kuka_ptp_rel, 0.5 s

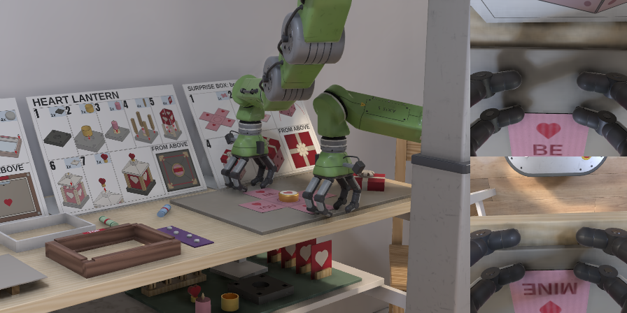R joints -38 -28 28 100 136 127 83, 286 -36 7, -2 0 -100, 0 100 0, 46, tips 18 -31 131, 18 31 130, -18 31 130, -18 -31 130. L joints -25 37 8 39 149 99 -95, 582 -33 7, 2 0 -100, 0 -100 0, 46, tips 19 31 131, 18 -31 131, -18 -31 130, -18 31 131. Torso joints 749. Base. Camera -917 1236 504, 76 -62 -20, -63 -78 0

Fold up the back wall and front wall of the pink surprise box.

R: PTP_REL {A1 0.41, A2 -1.09, A3 4.02, A4 0.86, A5 -4.16, A6 6.37, A7 -4.53}
R: GRIP(46.2)
L: PTP_REL {A1 -0.26, A2 -4.70, A3 5.62, A4 4.82, A5 -3.64, A6 7.81, A7 -3.41}
L: GRIP(46.3)
